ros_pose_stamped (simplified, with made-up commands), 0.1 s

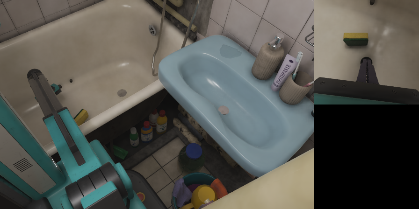R 121 716 60, 9 -39 -92, -97 -23 0, 3. Camera 40 -263 1379, 35 44 -83, 80 -60 2
pose: {position: {x: 0.1207, y: 0.7163, z: 0.0603}, orientation: {x: 0.767, y: -0.609, z: 0.158, w: 0.126}}
gripper: {position: 0.0032}

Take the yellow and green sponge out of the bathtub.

pose: {position: {x: 0.1254, y: 0.7168, z: 0.0601}, orientation: {x: 0.745, y: -0.636, z: 0.154, w: 0.131}}
gripper: {position: 0.0000}
